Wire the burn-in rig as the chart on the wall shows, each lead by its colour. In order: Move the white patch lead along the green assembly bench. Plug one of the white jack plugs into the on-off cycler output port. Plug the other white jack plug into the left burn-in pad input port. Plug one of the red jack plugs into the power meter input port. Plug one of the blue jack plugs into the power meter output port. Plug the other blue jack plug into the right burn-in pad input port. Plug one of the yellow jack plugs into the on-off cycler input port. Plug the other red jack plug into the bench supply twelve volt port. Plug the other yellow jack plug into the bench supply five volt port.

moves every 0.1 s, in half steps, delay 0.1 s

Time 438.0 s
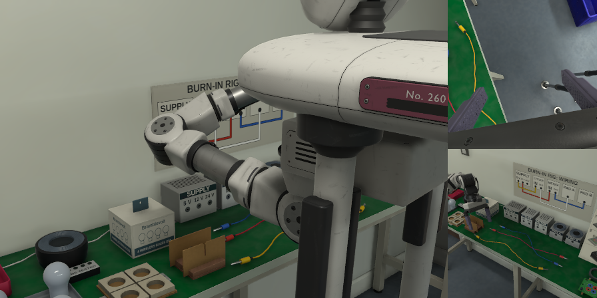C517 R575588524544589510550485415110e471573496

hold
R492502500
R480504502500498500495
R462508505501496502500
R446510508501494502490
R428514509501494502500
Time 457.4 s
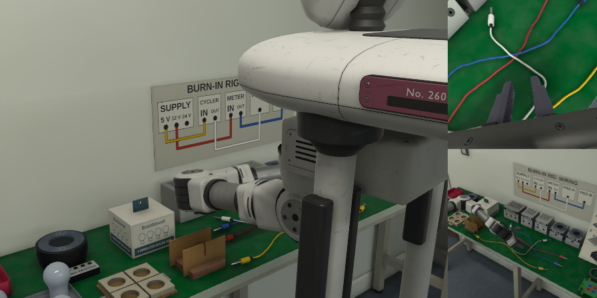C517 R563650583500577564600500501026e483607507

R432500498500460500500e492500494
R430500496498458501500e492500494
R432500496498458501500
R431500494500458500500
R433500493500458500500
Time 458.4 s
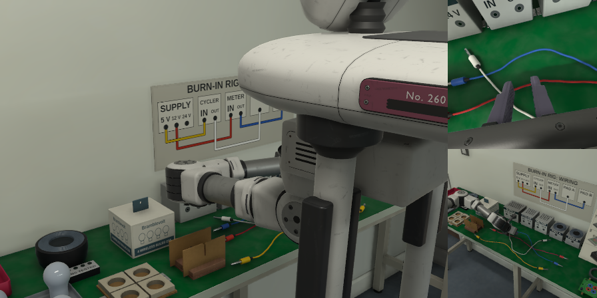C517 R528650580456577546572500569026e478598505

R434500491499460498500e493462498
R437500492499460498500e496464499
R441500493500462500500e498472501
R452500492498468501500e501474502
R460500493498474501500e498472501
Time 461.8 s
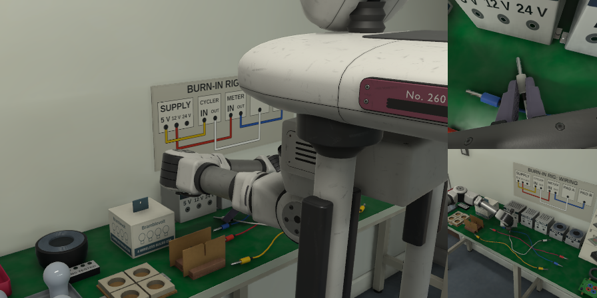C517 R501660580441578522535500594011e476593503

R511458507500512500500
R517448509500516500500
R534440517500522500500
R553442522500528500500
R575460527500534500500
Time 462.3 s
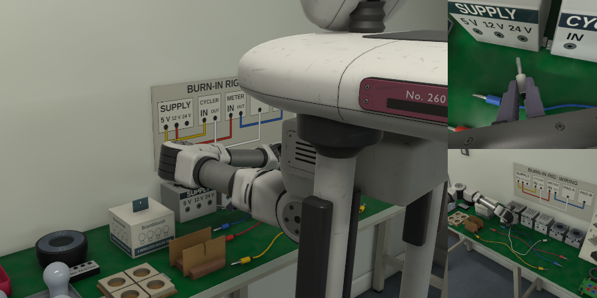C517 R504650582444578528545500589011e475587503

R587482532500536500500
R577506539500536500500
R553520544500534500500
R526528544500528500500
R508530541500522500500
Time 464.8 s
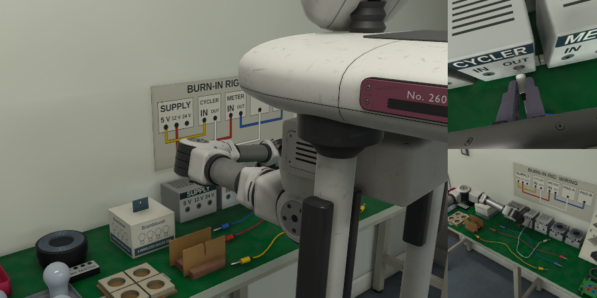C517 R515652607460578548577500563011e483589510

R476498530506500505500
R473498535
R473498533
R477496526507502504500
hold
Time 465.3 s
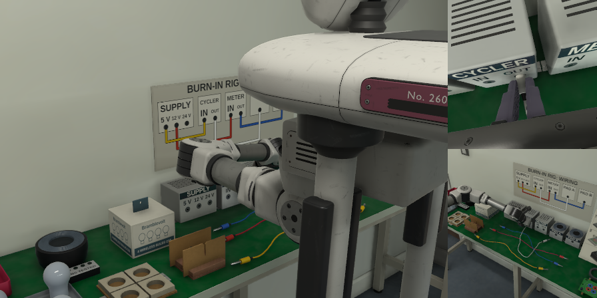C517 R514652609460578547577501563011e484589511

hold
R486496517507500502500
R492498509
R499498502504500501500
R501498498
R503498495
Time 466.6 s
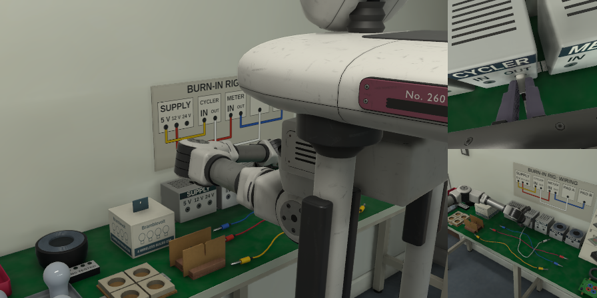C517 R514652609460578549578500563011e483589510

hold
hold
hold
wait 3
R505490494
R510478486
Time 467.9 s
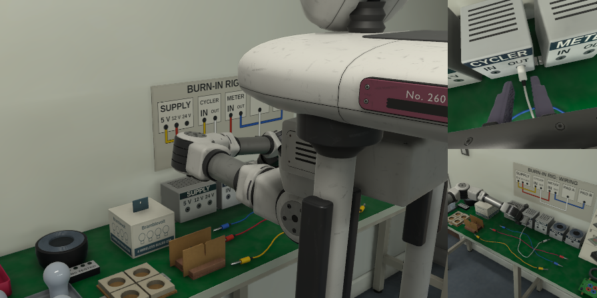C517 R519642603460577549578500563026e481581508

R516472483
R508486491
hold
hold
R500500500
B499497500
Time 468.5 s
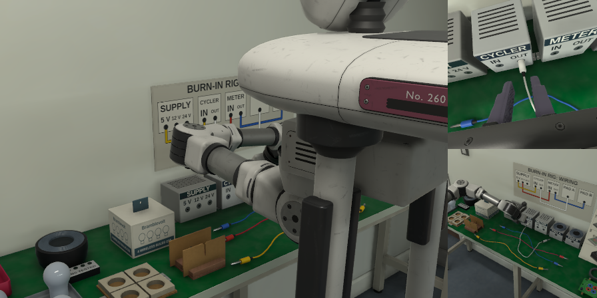C517 R521637600460578549578500563026e481579508

B498492500
B497486500
B496481500
B495476500
B493471500
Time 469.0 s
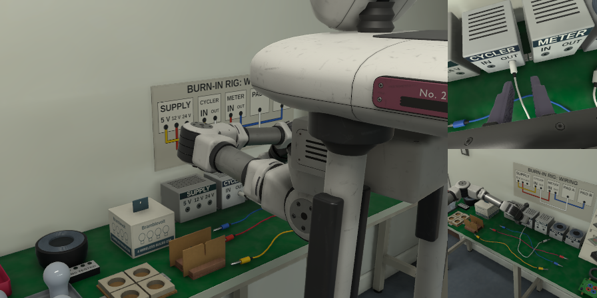C517 R527637603460578549578500563026e485579511

B492466500
B492462500
B491459500
B490457500
B490455500
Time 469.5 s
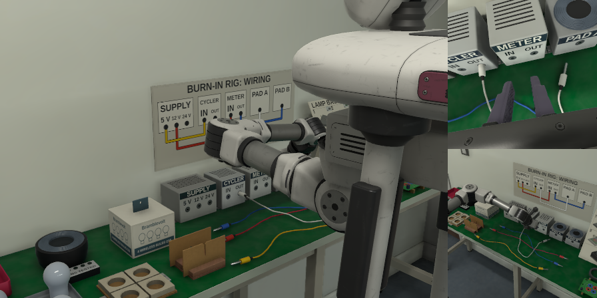C517 R544637614460578549578500563026e504579522

B490454500
B490454500
B490455501
B490456501
B491458500
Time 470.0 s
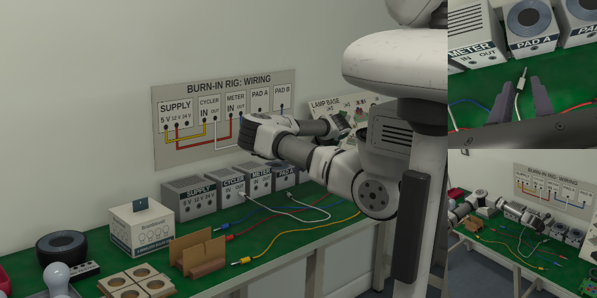C517 R562637625460578549578500563026e520579532

B491461500
B492464500
B493468500
B494473500
B495478500
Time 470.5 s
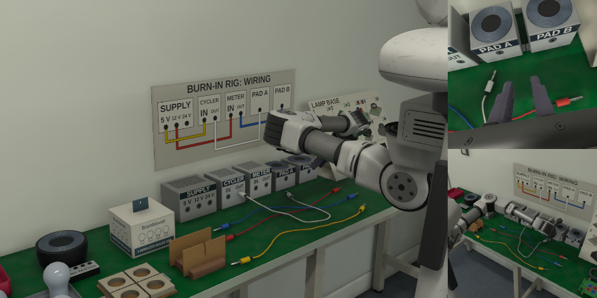C517 R580637635460578549578500563026e539579544

B496483500
B497489500
hold
hold
hold
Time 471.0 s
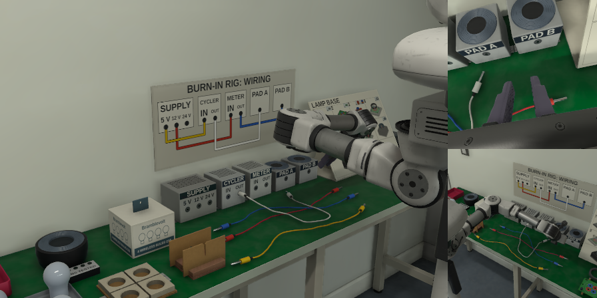C517 R584637638460578549578500563026e544579546

hold
hold
hold
hold
R493504496500504500500
R484506490500508500500
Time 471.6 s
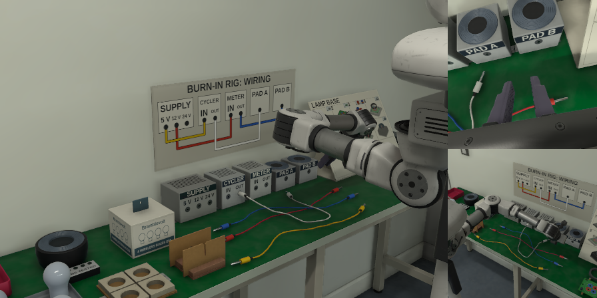C517 R584637638460578549578500563026e544579546

R474512483500514500500
R466514477500518500500
R455520470500522500500
R447522464500526500500
R439528458500532500500
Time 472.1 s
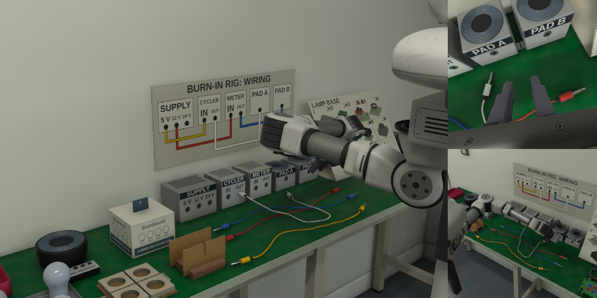C517 R576641632468577554586500551026e535580538

R435528457500534500500
R437528457500532500500
R444526461498530501500
R452522466498526501500
R461518474500520500500e477492446
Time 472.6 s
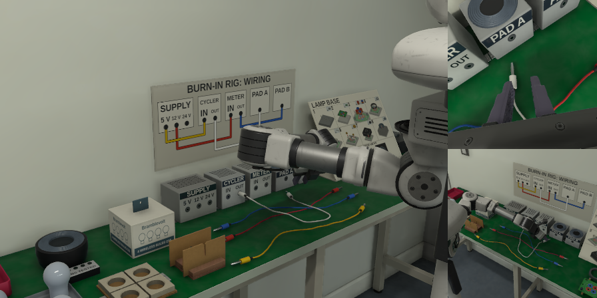C517 R561647622484578561597500525026e520582516

R471512480500514500500e483492457
R481508487500510500500
R489504493
hold
hold
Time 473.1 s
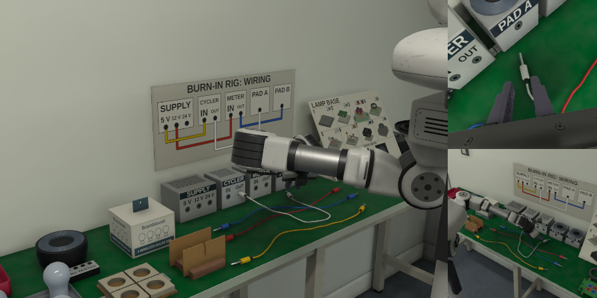C517 R555650618490578562599500516026e516582507

R500500500
R500500500500502500500
hold
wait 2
R500508506500498500500
R500518515500496500500
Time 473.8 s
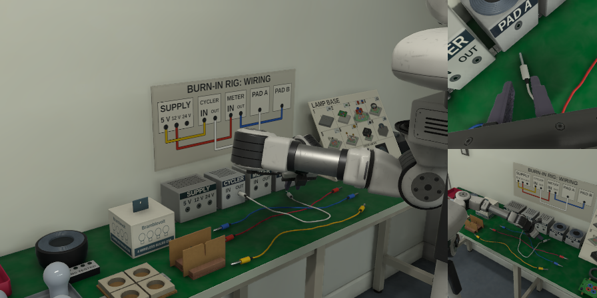C517 R555650618490578562599500515026e516582507

R501528525500494500500
R500534529500494500500
R500534527
R499532519500498500500
R498528513
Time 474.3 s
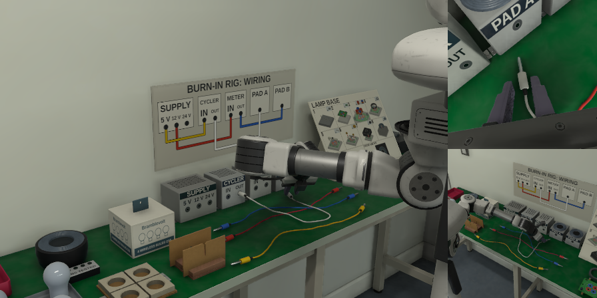C517 R555657624488578562598500519026e518587512

R500522508
R499512504
hold
hold
R501502502500500500474
R501500502
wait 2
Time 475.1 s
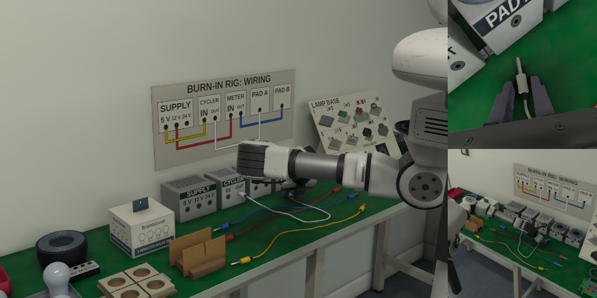C517 R555660625488578562598500519026e519590514

hold
hold
hold
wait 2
R502490499500496500500
R508478500500490500500
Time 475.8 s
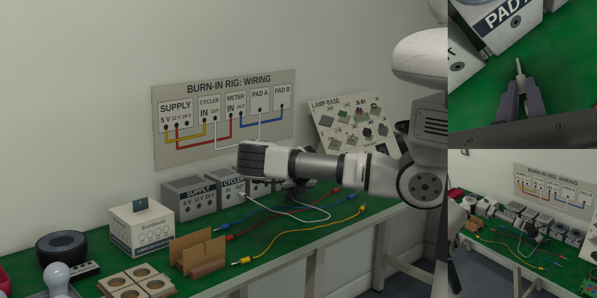C517 R555660625487578562598500520012e519590514

R515464502500484500500e508480519
R520458502500478500500e512478526
R521460508500472500500e520484538
R523470514500468500500e528492550
R525486520500466500500e534500559
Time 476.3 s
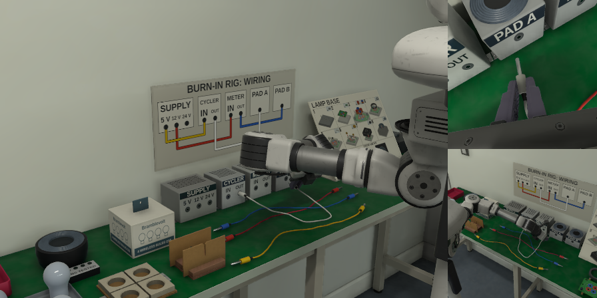C517 R560651627475578558592500539012e523587522

R523494522500466500500e536504558
R518506519500470500500e534510550
R513508517500476500500
R508508512500482500500
R507506508500488500500
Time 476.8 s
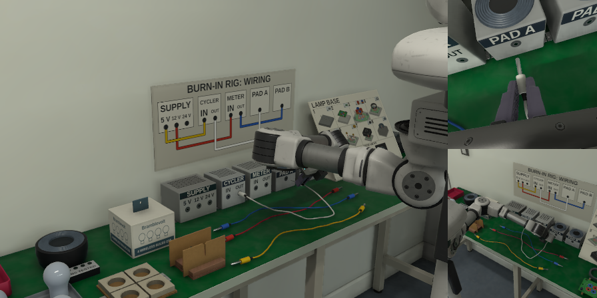C517 R564652631463578551581500559012e529588532

R504504505
R501502502500498500500
hold
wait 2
R496500507
R490500516
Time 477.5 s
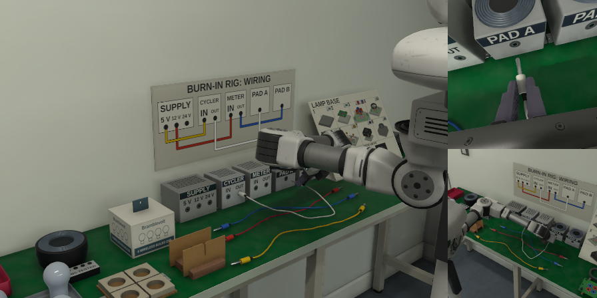C517 R564652632461578549578500562012e532589535

R487500519
R488500516
R490498514
R489498512
R489500512
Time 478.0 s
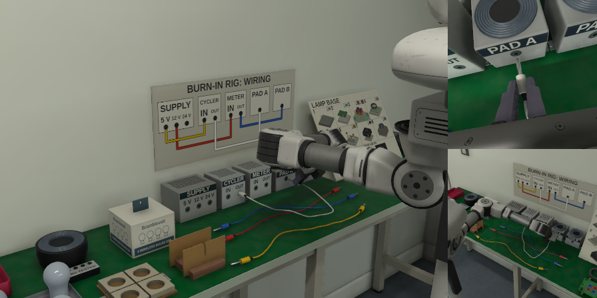C517 R561652636461578549578500562012e532589536

R490500514
R488500516
R486500517
R485500519502500501500
R484500522
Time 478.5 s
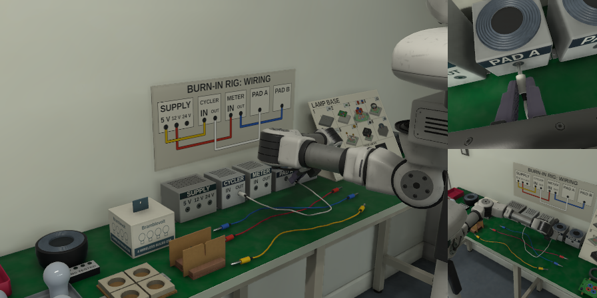C517 R559652639461578549578500562012e533590537

R479500527
R476498530505500503500
R474498531
R469498537508502506500
R468498539
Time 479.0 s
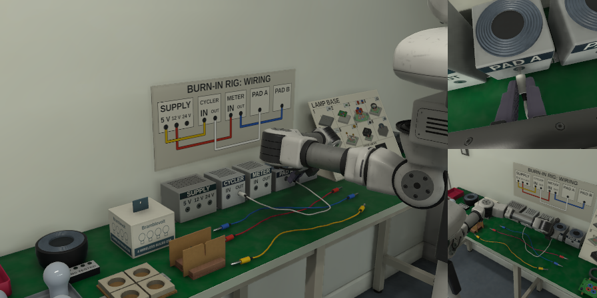C517 R558652641461579548578501563012e534590538

R469496537
R477496528
hold
hold
R486496517507500502500
R492496509
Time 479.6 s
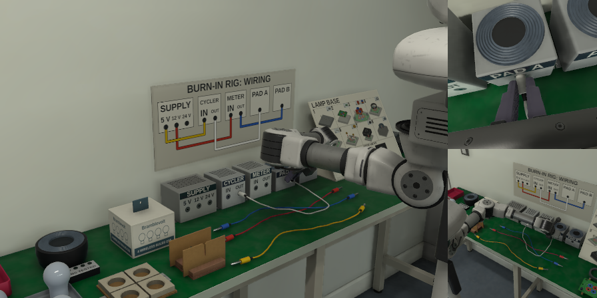C517 R556652643460578548578501562012e535590538

R499496502504500501500
R501496498
R503496497502500499500
hold
hold
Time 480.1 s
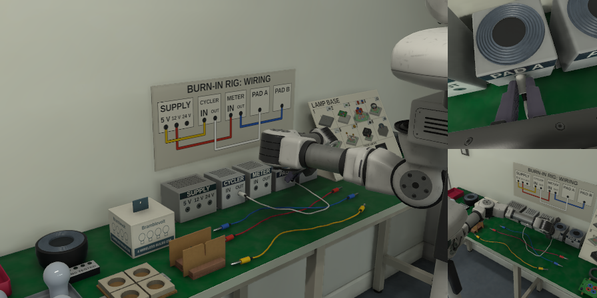C517 R556653643461578549578500562012e534590538

R501496498500500500514
R500496500
hold
hold
R500500500
hold
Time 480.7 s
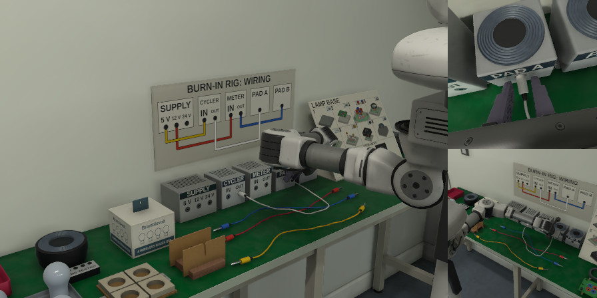C517 R556652643461578549578500562026e534590537

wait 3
R506492494500504500500
R512480486500510500500
R519470480500516500500
R525468478500520500500
R529472479500526500500
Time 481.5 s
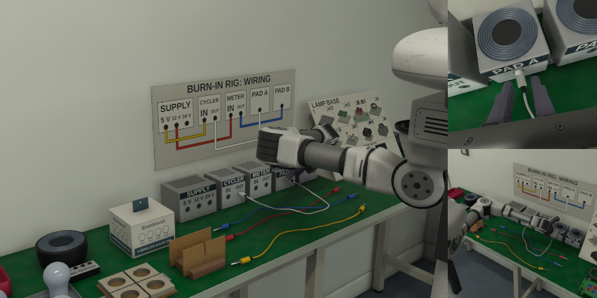C517 R560647639466578553584500554026e531587534

R533476479500532500500
R535482483500538500500e478478469
R533488486498540501500e481482472
R532494488498540501500
R533498490500540500500
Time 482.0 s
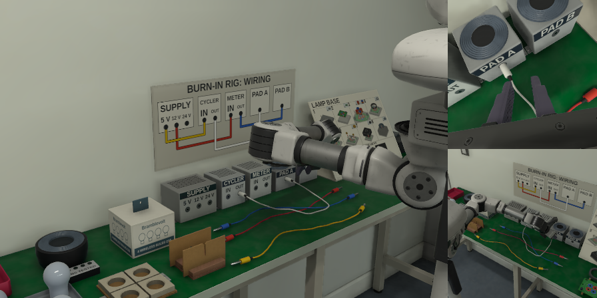C517 R567643635481578560596500529026e527583528

R533502492499540498500
R531504493499540498500
R530506495498540501500
R529508493498540501500
R530508495500540500500
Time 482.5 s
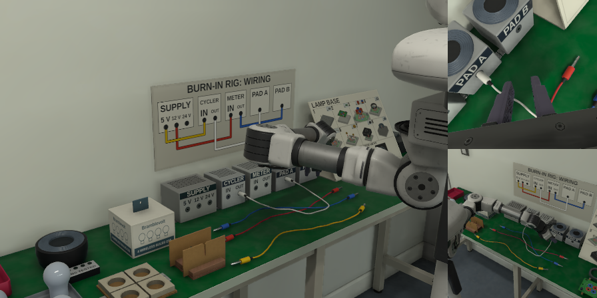C517 R575644634503578562600500494026e524584523

R528510496500540500500
R528512496500540500500
R528512496498540501500
R528512496500540500500
R526512496500540500500
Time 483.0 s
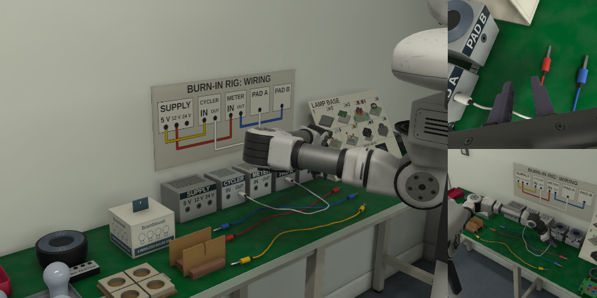C517 R582646633524579557592500460026e523585522

R524512495500538500500
R524512495498536501500
R522510496498530501500
R518508497500524500500
R511506497500518500500
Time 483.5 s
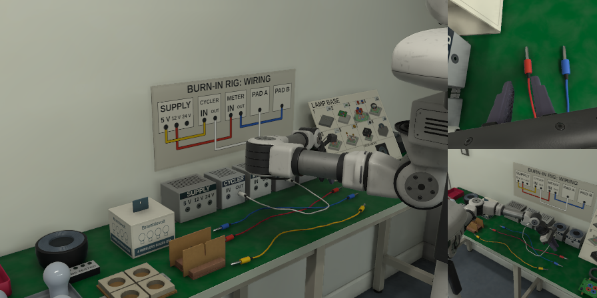C517 R588649631540579547576500435026e524592524

R508504498500512500500
hold
R500500500501502502500
hold
hold
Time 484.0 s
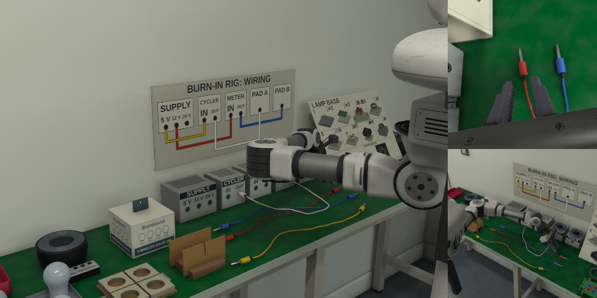C517 R589650631543579544571500429026e525594525

hold
R506508506500502500500
R514516512
R525528520500504500500
R528532525
R524534524500502500500
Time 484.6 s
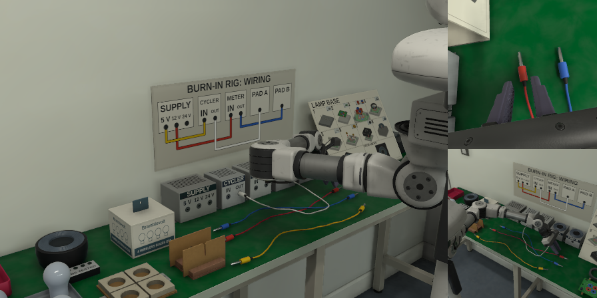C517 R594655635544579543569500428026e528597530

R518532518500502500500
R512530511
R508524506
R505514503
hold
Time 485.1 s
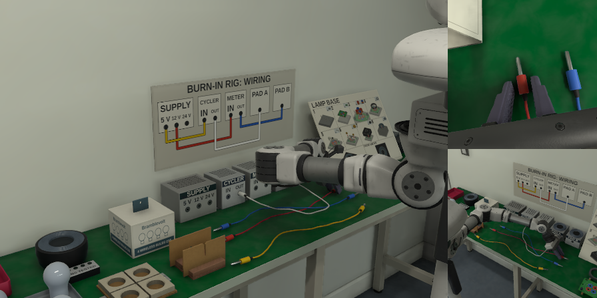C517 R596660637545579542569500427027e531600533

hold
R501502502500500500474
R501500502
hold
hold
hold
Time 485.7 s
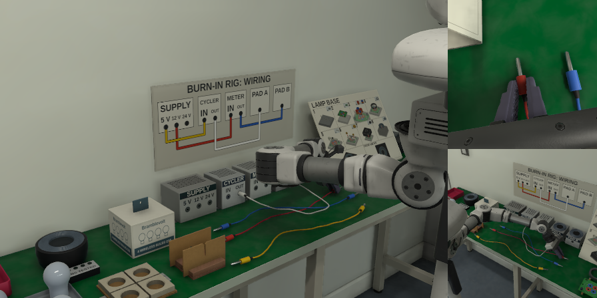C517 R597660638545579542568500427013e531600533

hold
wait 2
R495488497500496500500
R490476495500490500500
R481462493500484500500
R476456489500478500500
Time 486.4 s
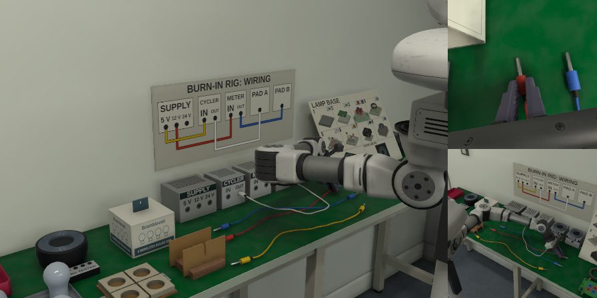C517 R596658637543579544571500429012e530598532

R466452483500472500500
R458452477499466498500
R450460473499462498500
R447470470500462500500
R446480466500460500500
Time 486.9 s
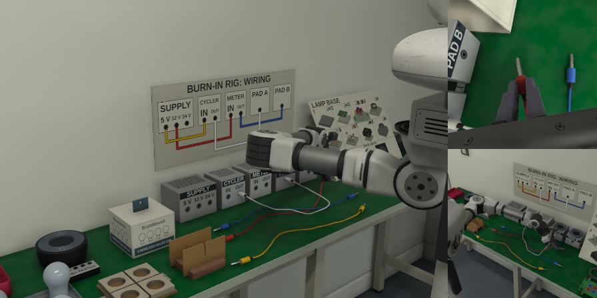C517 R586647633531579553586500450012e524587524

R443488465500460500500
R442496461500458500500
R442500461498458501500
R442500461499458498500
R440500462499460498500
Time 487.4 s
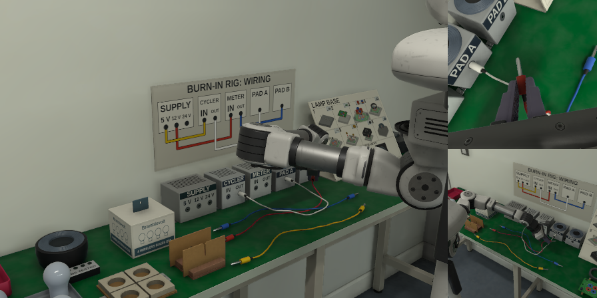C517 R572644623510579561599500483012e519580513

R440502460500460500500e487494464
R442502459500460500500
R442502461500458500500
R441504464500458500500
R440508468498460501500
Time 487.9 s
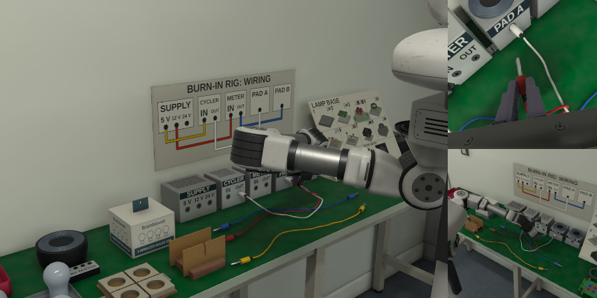C517 R557644613489579561598499518012e515580504

R440514474498460501500
R443518486500462500500
R446522493500464500500
R452522502500468500500
R461522508500474500500
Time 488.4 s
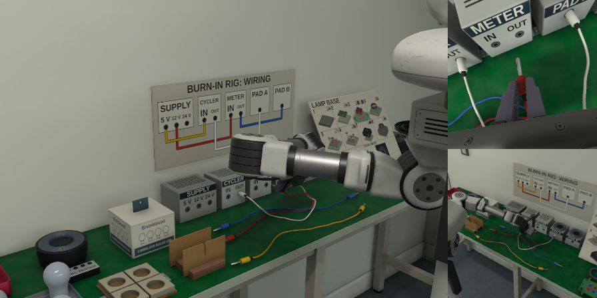C517 R543648608470579553587500550012e514584502

R474520510500482500500e506510519
R482514510500488500500e505500515
R489506505e502500508
R496502501501498502500
hold
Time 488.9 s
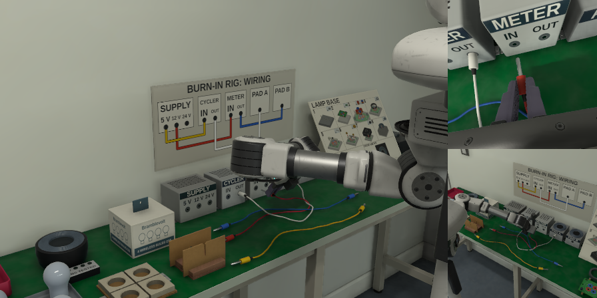C517 R536652610462579548578499563012e515586505

hold
hold
R496500507
R490500516
R487500519
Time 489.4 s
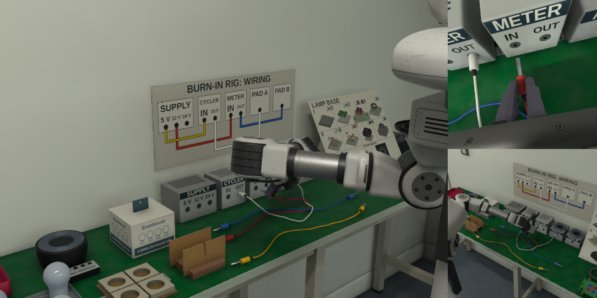C517 R536652611461578548578500563012e515586505

R488500516500498500500
R490500514
R491500511
R489500512
R490498514
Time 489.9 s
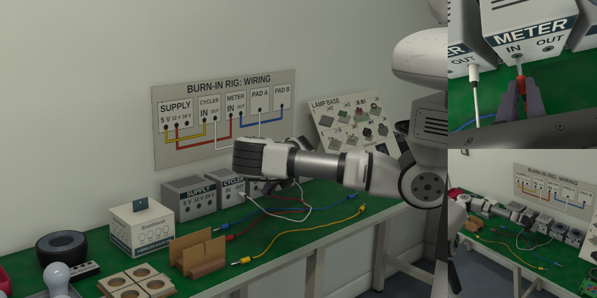C517 R533652614461579548577500563012e516587508

R488498516
R486500517
R485500519
R483498520
R480498525503502503500
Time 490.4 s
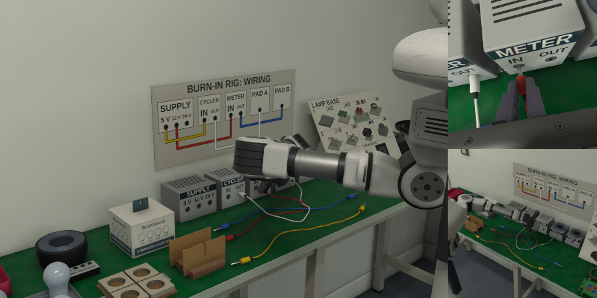C517 R530652618461579547577500563012e517587510

R478498525
R476498530506500505500
R474498533507500504500
R477498528
R480498523507502504500
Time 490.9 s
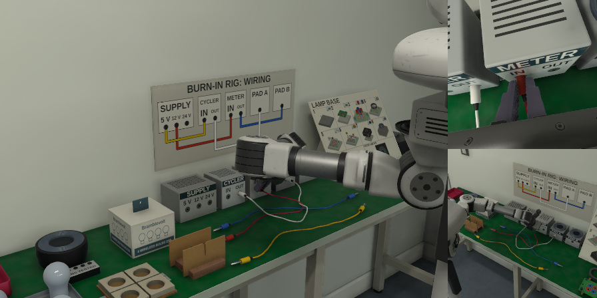C517 R528652620461579547577501563012e518587512

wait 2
R486498517
R492500509505500503500
R499500502504500501500
R501500498502500499500
R503500495
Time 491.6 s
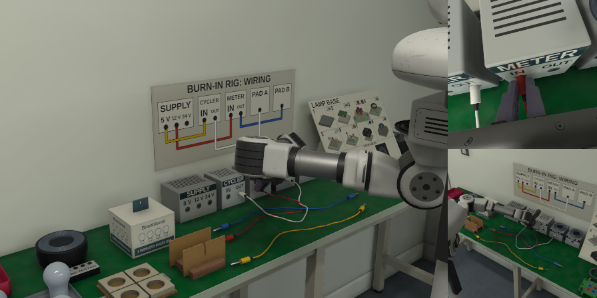C517 R528652620461579547577500563012e517588511

hold
hold
R501500498500500500514
R500500500
hold
